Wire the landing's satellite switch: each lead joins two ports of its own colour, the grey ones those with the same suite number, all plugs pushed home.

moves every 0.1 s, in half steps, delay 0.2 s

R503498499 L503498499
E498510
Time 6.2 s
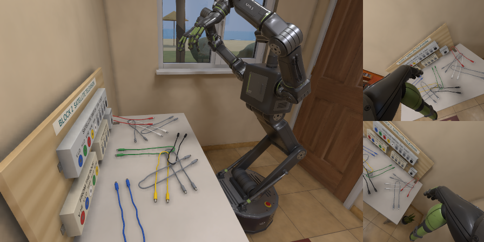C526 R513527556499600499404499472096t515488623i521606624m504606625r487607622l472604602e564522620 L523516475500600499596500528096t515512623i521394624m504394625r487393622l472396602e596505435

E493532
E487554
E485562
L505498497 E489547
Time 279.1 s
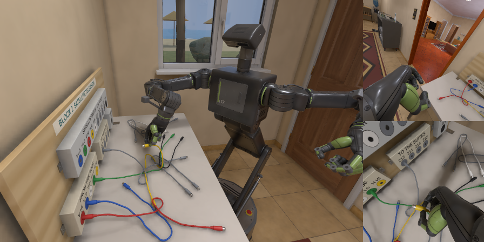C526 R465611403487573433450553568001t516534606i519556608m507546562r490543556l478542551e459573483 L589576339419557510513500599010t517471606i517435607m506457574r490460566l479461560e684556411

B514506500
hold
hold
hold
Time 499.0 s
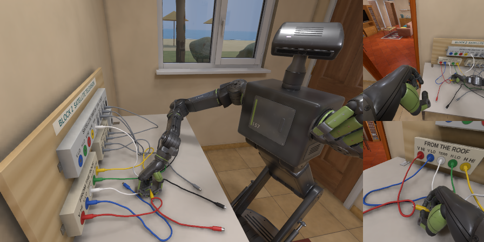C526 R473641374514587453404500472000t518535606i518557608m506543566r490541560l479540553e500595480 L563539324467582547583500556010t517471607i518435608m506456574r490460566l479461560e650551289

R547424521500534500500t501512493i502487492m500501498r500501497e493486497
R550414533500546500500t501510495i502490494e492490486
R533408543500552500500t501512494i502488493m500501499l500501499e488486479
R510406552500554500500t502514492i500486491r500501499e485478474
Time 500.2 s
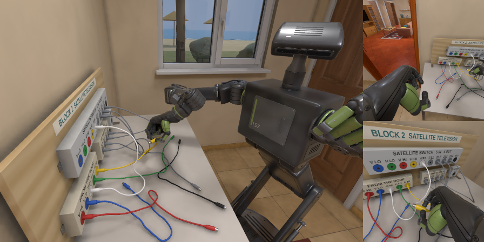C526 R473590398470586459420500559000t518535607i518556608m506545563r490543556l478542550e491563474 L562539324468582547583500556010t517471607i518435608m506456574r490460566l479461560e650551289

R485470506500516500500t501511494i502489493m500501499e504450491
R483474503500514500500t501508496i502491495e503464489
R466468502500524500500e504456479
R445468502501534502500t501509495m500499500e504454467
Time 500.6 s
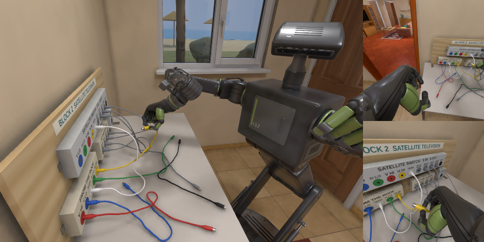C526 R469582401464587465431500572001t518535607i518556609m506545562r490543556l478542550e491550472 L563539324467582547583500556010t517471607i518435608m506456574r490460566l479461560e650551289

R422480502501542502500e503462454
R413496503500546500500i502490494e504464449
R425514503500540500500t501512494i502488493m500500501e505470450
R444522503501532502500t501514492i501487491e504484456
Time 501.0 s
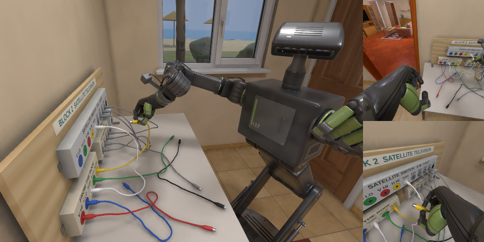C526 R454577401456587477453500588001t518535607i519556609m506545562r490543556l478542550e492541463 L563539324467582547583500556010t517471607i518435608m506456574r490460566l479461560e650551289

R467520503499522503500t501516491i501485490e503492466
R480518502498514501500t502515491e501498478
R478522502500512500500t501511494i500489493m500500499
R467528499500514500500t502509496i501491495
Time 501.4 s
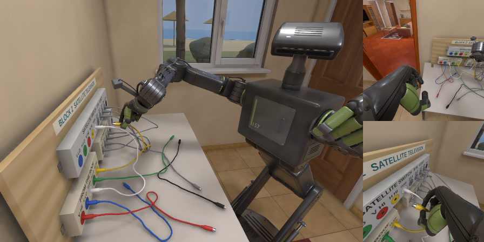C526 R443582401452587487473500596001t517535607i520556609m506545563r490543556l478542550e493539455 L562539324468582547583500556010t517471607i518435608m506456574r490460566l479461560e650551289

R452532494500512500500
R445528493501508502500
R448520494t501510495i501490494m500500501
R459512494498500501500t501512493i501488492
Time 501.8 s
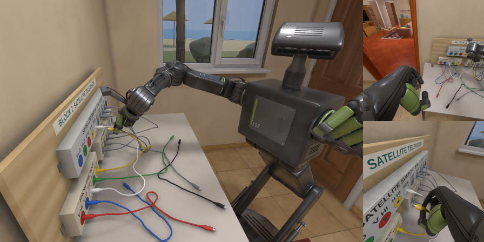C526 R434588400451587492482500598001t518535607i520556609m506545562r490543556l478542550e492544447 L562539324467582547583500556010t517471607i518435608m506456574r490460566l479461560e650551289

R480504498498500501500t501514492i501487491
Rt502514492
hold
Rt502510495i502490494m500500499
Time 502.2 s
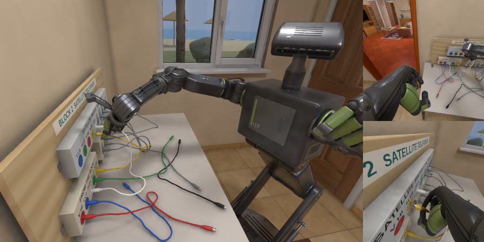C526 R427591399451587492483500599001t518535606i519556608m506545563r490543556l478542550e492546443 L563539324467582547583500556010t517471607i518435608m506456574r490460566l479461560e650551289

Rt501509496i501491495 E495500
E476500
E445500
E412500
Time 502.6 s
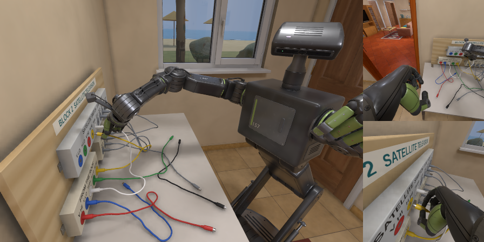C526 R427591399451587492483500599001t518535607i518556609m506545562r490543556l478542550e492546444 L563539324467582547583500556010t517471607i518435608m506456574r490460566l479461560e650551289

E385500
E370500
E369500
E382500
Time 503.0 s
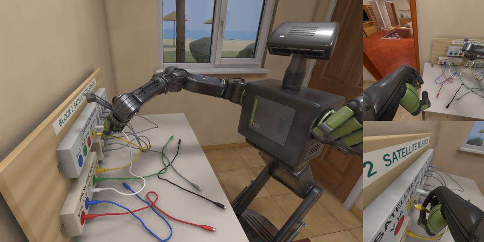C526 R427591399451587492483500599001t518535607i518556609m506545562r490543556l478542550e492546444 L563539324467582547583500556010t517471607i518435608m506456574r490460566l479461560e650551289

E410500
E445500
hold
hold
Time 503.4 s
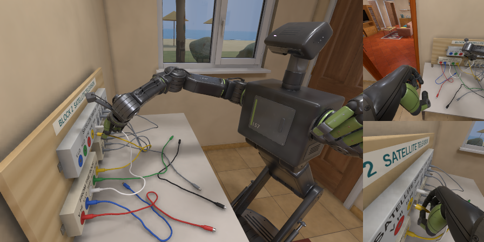C526 R427591399451587492483500599001t518535607i518556609m506545562r490543556l478542550e492546444 L563539324467582547583500556010t517471607i518435608m506456574r490460566l479461560e650551289

hold
hold
hold
hold
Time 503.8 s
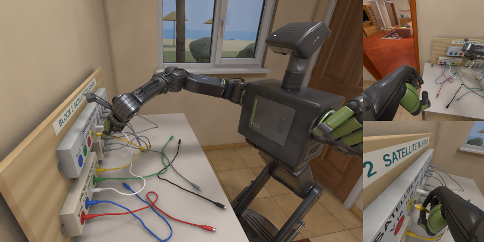C526 R427591399451587492483500599001t518535607i518556609m506545562r490543556l478542550e492546444 L563539324467582547583500556010t517471607i518435608m506456574r490460566l479461560e650551289

R498498504501500494500
R494496503501500488500
R492496503501498490500
R492498503503498494500
R494498501
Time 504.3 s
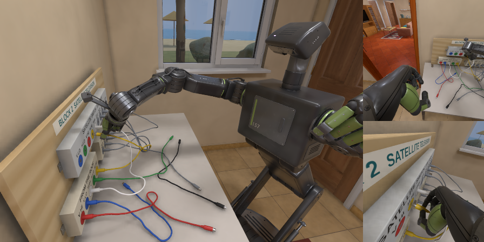C526 R426591399456589492483500599001t518535607i518556609m506545562r490543556l478542550e493546442 L563539324467582547583500556010t517471607i518435608m506456574r490460566l479461560e650551289

R494494501
R492492501
R492490501t501510495i502490494m500500501
Rt502512494i503488493
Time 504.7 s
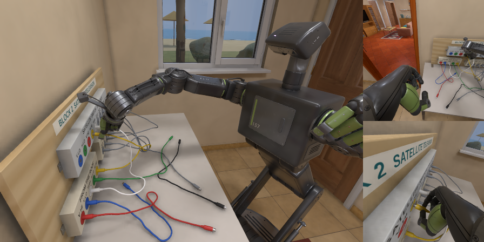C526 R425590399457590493482499598001t517535607i518556609m506545562r490543556l478542550e493547440 L563539324467582547583500556010t517471607i518435608m506456574r490460566l479461560e650551289

Rt502514492i503486491
Rt503515491i503485489
Rt503517490i504483488
R498496502498502502500t504522486i505479484
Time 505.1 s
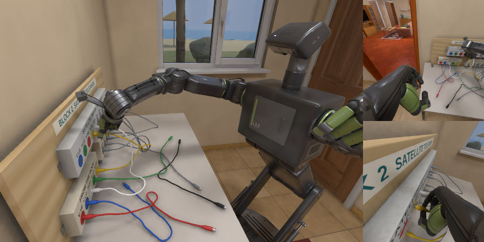C526 R425590399457590493482499598001t517535607i519556609m506545563r490543556l478542550e493546439 L563539324467582547583500556010t517471607i518435608m506456574r490460566l479461560e650551289

R498496502497502508500t506530477i507473475r500500501l500500501
R496496500497502514500t506531476i507472474
R490494499497502512500t506531475i508471473
R486494499i508470472r500500499
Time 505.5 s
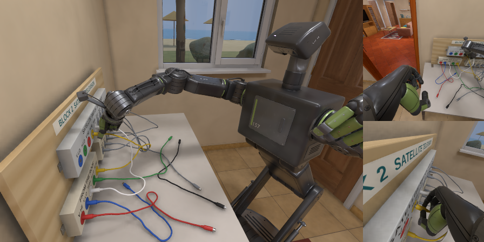C526 R424590398453588493483499599000t517536606i518557609m506545563r490543556l478542551e493547440 L563539324467582547583500556010t517471607i518435608m506456574r490460566l479461560e650551289

R482494498500502502500t507529476e506496478
R482494498
R482494498
R482496498
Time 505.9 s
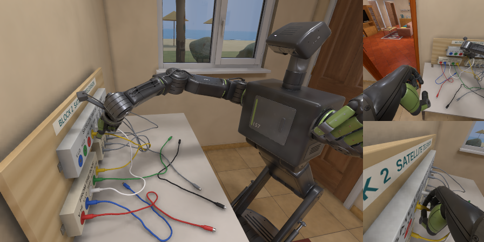C526 R423590397451587493485499599000t515539606i518560609m506545563r490543556l478542551e494546437 L563539324467582547583500556010t517471607i518435608m506456574r490460566l479461560e650551289

R482496498
hold
hold
R492498501t506521484i506473481
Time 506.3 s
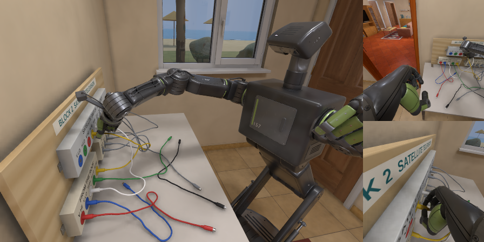C526 R423590397451587493485500599000t514539605i518560609m506545563r490543556l478542551e494547436 L563539324467582547583501556010t517471607i518435608m506456574r490460566l479461560e650551288

R500498502500500500500t502508495i502489495
R500498502t500499500i500501500
R502494500t500497500i500503500
R512478503500496500500t500495500i499505500
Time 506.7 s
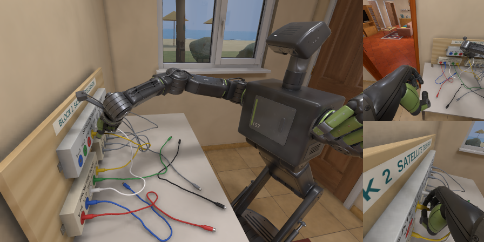C526 R423589397451587493485499599000t515539606i518560609m506545563r490543556l478542551e494546437 L562539324468582547583500556010t517471607i518435608m506456574r490460566l479461560e650551289

R530462507500492500500t501490502i499506499m500499505r500498504l501498502
R553454515500488504500t502492501i500503498m500499506r500499504l500499503
R571460518497482506500i500500499m500500506r500498507l501498505
R583476510497472506500t502499500m500500506l500499503e501470574
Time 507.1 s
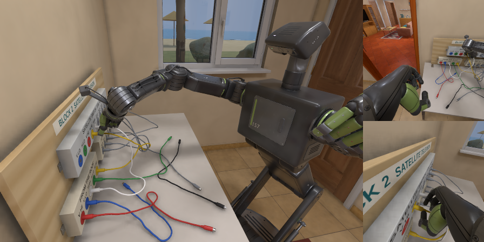C526 R429583398451586491480499598010t515530607i517567608m506544567r490541558l478540553e493541444 L562539324468582547583500556010t517471607i518435608m506456574r490460566l479461560e650551289

R589494496498460504500m500500505r500500504l500500502e504478567
R580516481500452500500i500499500m500499504r500500502l500500502e501494554
R569530470500446498500m500500502r500500502e498506542
R564538464500444498500r500500502e499510534
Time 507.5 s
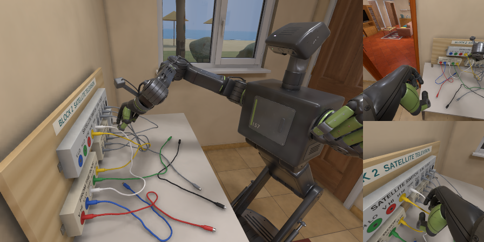C526 R449582395454584473449499586010t517529607i517565608m506543573r490541564l478540557e493537460 L563539324467582547583500556010t517471607i518435608m506456574r490460566l479461560e650551289

R562538463500444498500m500500501r500500502l501500502
R562536463500444498500
R562536463500444498500
R562538463500446498500l500499501e496518522
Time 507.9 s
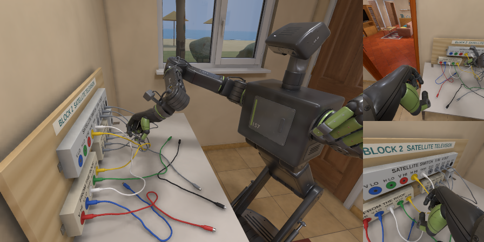C526 R461590387467585458420499560010t517529607i517565608m506543574r490541566l479540559e493540466 L562539324467582547583500556010t517471607i518435608m506456574r490460566l479461560e650551289

R562538463500444498500e498516518
R562538463500444498500e499516514
R560538463500444498500e497520514
R560536463500444498500e497520508
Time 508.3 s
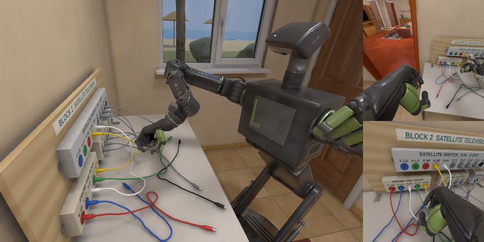C526 R475599378488586450402499522010t517529607i517565608m506543574r490541566l479539560e492544470 L563539324468582547583500556010t517471607i518435608m506456574r490460566l479461560e650551289

R560538463500444498500
R560536461500444500500
R560536461498444500500
R560536461498446498500e496512482
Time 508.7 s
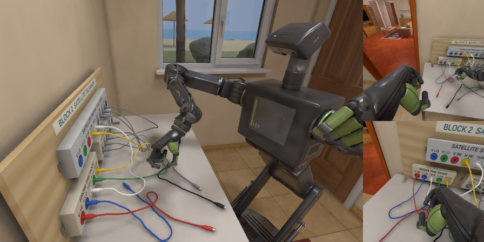C526 R490607369510586450402500479010t517529607i517565608m506543574r490541566l479539560e491549470 L563539324467582547583500556010t517471607i518435608m506456574r490460566l479461560e650551289

R560538461500444498500
R560536461500444500500
R560538461500446500500
R556540463500446500500
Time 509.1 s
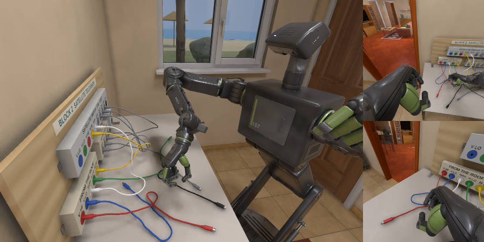C526 R504616360531586459420500440010t517529607i517565608m506543574r490541566l479539560e490552465 L563539324467582547583500556010t517471607i518435608m506456574r490460566l479461560e650551289

R556544463500444500500e502480430
R555542465500446500500e512460409
R551540466500450500500e528440386
R541534474498460500500
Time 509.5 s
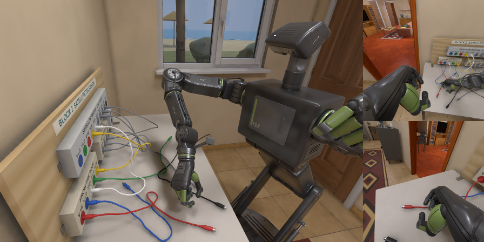C526 R517626352544586476452501413010t517529607i517565608m506543574r490541566l479539560e491548449 L562539324468582547583500556010t517471607i518435608m506456574r490460566l479461560e650551289

R526520480498470502500
R515510491500484500500e529472442
R506500501500496500500e507496485
Re500502500
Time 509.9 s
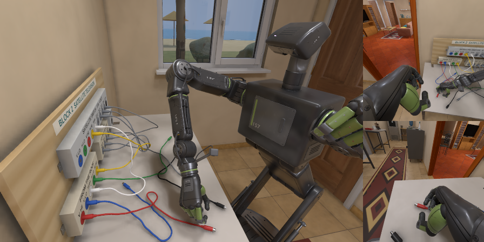C526 R524632347548587487473501404010t517529607i517565608m506543574r490541566l479539560e499537429 L563539324467582547583500556010t517471607i518435608m506456574r490460566l479461560e650551289

R500498504
R500500500
R499508490e501512486
R496518480e500522480
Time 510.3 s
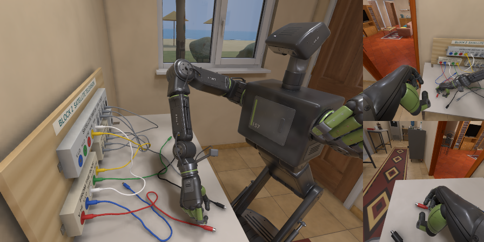C526 R523632347548587487473500404010t517529607i517565608m506543574r490541566l479539560e499537429 L562539324468582547583500556010t517471607i518435608m506456574r490460566l479461560e650551288

R494522477e500528478
R494522481e500528482
R495522490
R498522498
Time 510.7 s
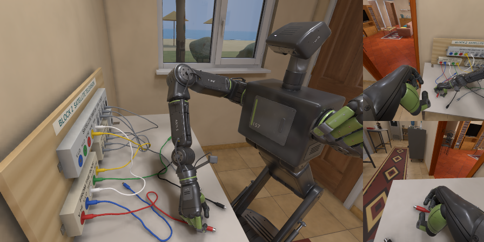C526 R522637342548587487473501404010t517529607i517565608m506543574r490541566l479539560e499542424 L563539324468582547583500556010t517471607i518435608m506456574r490460566l479461560e650551289

R500520502
R500518502
R500510502
hold
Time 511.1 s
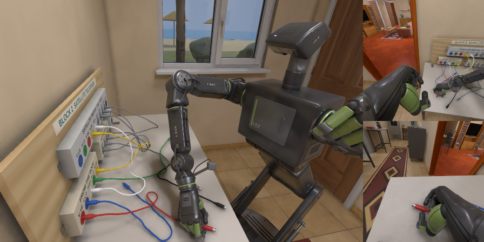C526 R522641341548587487473500404009t518529607i518564607m506543574r490541566l479539560e498547424 L563539324467582547583500556010t517471607i518435608m506456574r490460566l479461560e650551289

hold
hold
Rt500505500i501496501
hold
Ri500495500
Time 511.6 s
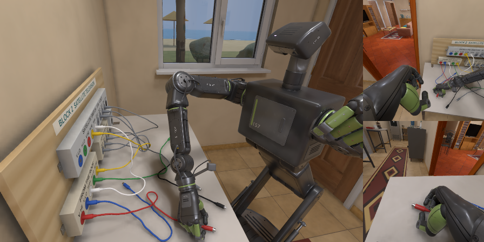C526 R522642341548587487473500404009t518529606i518564607m506543574r490541566l479539560e498547424 L563539324467582547583500556010t517471607i518435608m506456574r490460566l479461560e650551289

Ri500495500
Rt499502500i500495500
Rt499498500i500500501
Rt500505497i501494497m500500499r500500499l500501499
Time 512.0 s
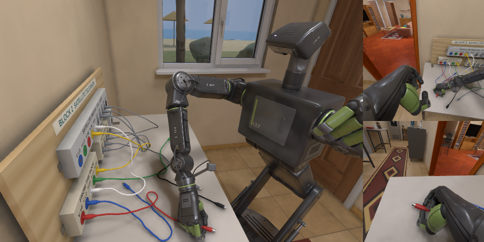C526 R522642341548587487473500404002t518534606i518559607m506543574r490541566l479539560e498547424 L563539324467582547583500556010t517471607i518435608m506456574r490460566l479461560e650551288

Rt501512493i503488493m500500497r500500497l501500497
Rt501518490i503483490
Rt501517491m500500497r500500497l501500497
Rm500500497r500500497l501500497
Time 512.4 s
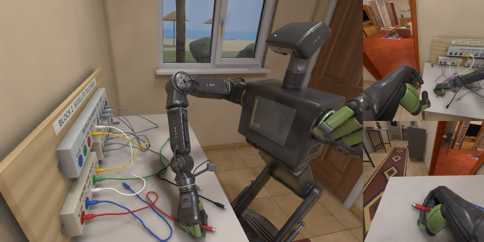C526 R522642341548587487473500404001t519535605i523557607m506543572r490541564l479539558e498548424 L563539324467582547583500556010t517471607i518435608m506456574r490460566l479461560e650551288

Rm500500497
Rm500500497r500500497l500500498
Rm500500497r499500497l500500498
hold
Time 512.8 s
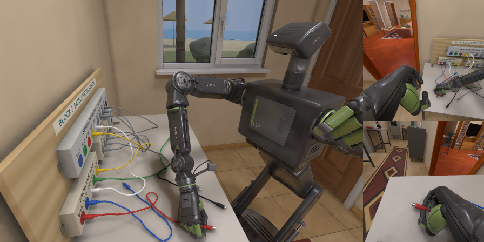C526 R522642341548587487473500404000t518536605i520557607m506543568r491540560l479539554e498547424 L563539324467582547583500556010t517471607i518435608m506456574r490460566l479461560e650551289

Rm500500497r500501497l500501498
R500490504
R497464506500504500500
R491442509498518500500t502515491i502485491m500501498r499501499l500501499
R478434518500536500500t502511494i502489494m500501498r499501499l500501499
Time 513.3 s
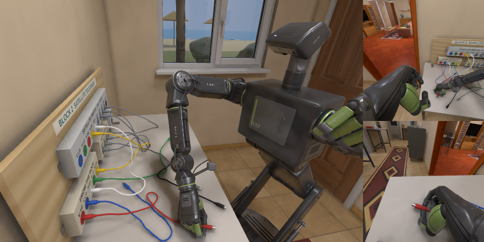C526 R521639342548587487472501404000t517536605i519557607m506543565r491541557l479540552e499545425 L562539324468582547583500556010t517471607i518435608m506456574r490460566l479461560e650551289

R469436527500548498500t501506497i500493497m500501498r499501498
R463438529500552500500t502508496i499491496m500501499r500501499l500501499e471542594
R457442530500556502500t503511494i496490494r500501499e486522569
R455446530500556502500t503513493i501488493
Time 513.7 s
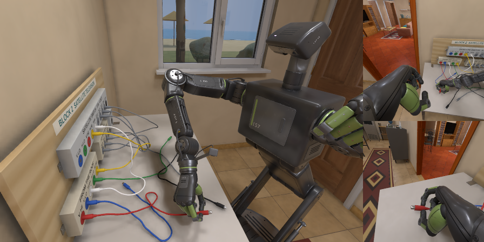C526 R514625346541587471442500419001t517535606i520557607m506545562r490542556l478541551e491550446 L562539324467582547583500556010t517471607i518435608m506456574r490460566l479461560e650551288

R453454532500556500500t503515492i503486492
R449462536500556500500t502516490i503485490
R444466537502556500500t502517490e500486518
R444470539502554500500e503480508
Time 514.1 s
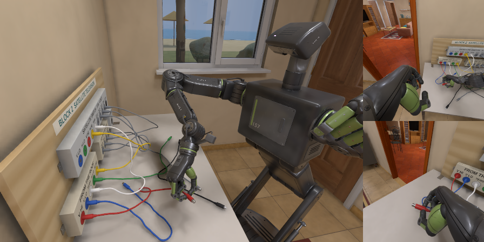C526 R503615352525586456413500451001t518535606i519556607m506545562r490543556l478542551e490552456 L563539324467582547583500556010t517471607i518435608m506456574r490460566l479461560e650551289

R444472539500554502500e504482502
R442472541500556502500e504482498
R440470541502556500500
R440470539502556500500
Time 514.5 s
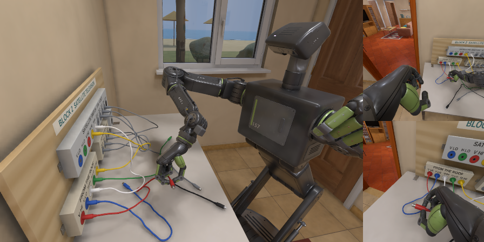C526 R490608360505586450400500491001t517535606i520556607m506545562r490543556l478542551e491547457 L563539324467582547583500556010t517471607i518435608m506456574r490460566l479461560e650551289

R442472539500554500500
R442472539500554502500
R442472539502556502500t503515491i502486491e504484480
R442470537502556500500t503517490i503484490e506480474
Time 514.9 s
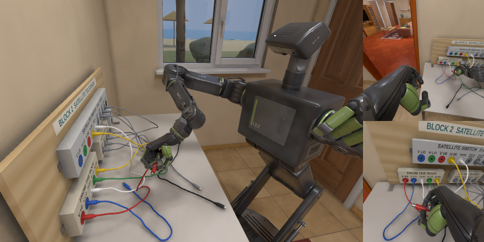C526 R475602369484586452405500533001t517535606i520556607m506545562r490543556l478542551e491545456 L563539324467582547583500556010t517471607i518435608m506456574r490460566l479461560e650551289

R442470537500556500500
R442472539500554502500t502513493i502488493r500501500
R440470539502554502500t502509496i502492496m500500499r500501499
R440470539502556500500t501507497i501493497
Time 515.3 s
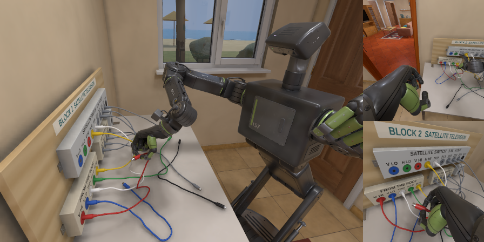C526 R462596377466587464428500569001t518535606i519556607m506545562r490543556l478542551e492543451 L563539324467582547583500556010t517471607i518435608m506456574r490460566l479461560e650551289

R440472537500554500500t501508496i499492496e505494466
R437474532500552502500t501507496i500493496m500500501r500500501e507494463
R433480526500546502500
R432494516500532502500t501509496i502492495
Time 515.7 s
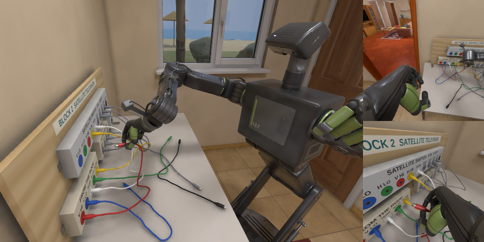C526 R447590385454587481462500592001t518535606i518557608m506545562r490543555l478542550e493542444 L563539324467582547583500556010t517471607i518435608m506456574r490460566l479461560e650551289

R435504506500518502500t501510495i502490494
R442508499t501512494i502489493
R458508498t502514493i503487492
R482504500t502516491i503486491
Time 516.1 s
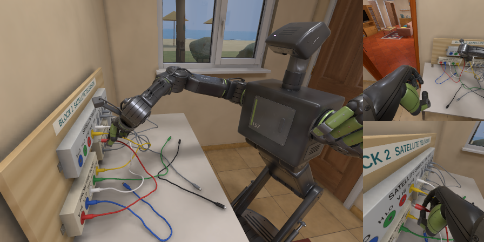C526 R432591387452587489478500598001t518535606i519556607m506545563r490543556l478542550e494546435 L562539324467582547583500556010t517471607i518435608m506456574r490460566l479461560e650551289

R496498502500500502500t502515491
Rt501510495i502490494m500500499r500500499
Rt501507497i502493496
hold
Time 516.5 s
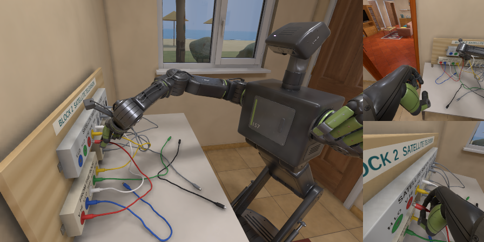C526 R430591387451587489478500598001t518535606i519556607m506545562r490543556l478542550e495547434 L563539324467582547583500556010t517471607i518435608m506456574r490460566l479461560e650551289

R502498502500500498500
R498496502501504494500m500500501
R494494501501506490500
R494496499501504490500
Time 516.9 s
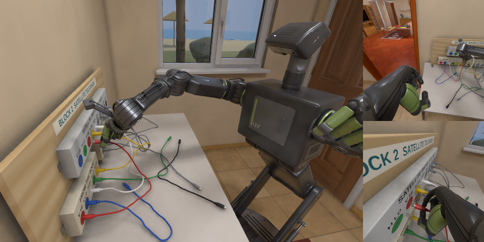C526 R430591387453588490479500598001t518535606i520557608m506545562r490543555l478542550e495547432 L563539324467582547583500556010t517471607i518435608m506456574r490460566l479461560e650551289

R494496499501502494500
R494496501
R492496501
R492494501
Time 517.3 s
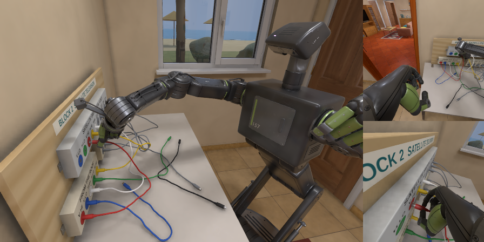C526 R429591386457590492481500598001t518535606i520557608m506545563r490543555l478542550e496548428 L563539324467582547583500556010t517471607i518435608m506456574r490460566l479461560e650551289

R490494501t502509496i500491495
Rt503511495i501489494
Rt503513493i501488493
Rt504514492i502486491
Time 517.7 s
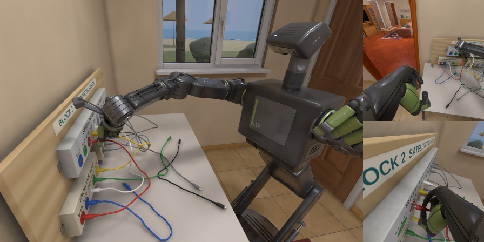C526 R428590386457590492481500598001t516535606i519557607m506545563r490543555l478542550e497548427 L563539324467582547583500556010t517471607i518435608m506456574r490460566l479461560e650551289

Rt505516491i499485490
Rt506517490
Ri501485490
hold
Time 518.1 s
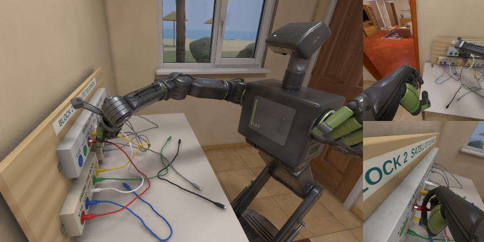C526 R427591386457590492481500598000t516536605i519556607m506545563r490543555l478542550e497548427 L563539324468582547583500556010t517471607i518435608m506456574r490460566l479461560e650551289

hold
hold
R502496504
R506496505
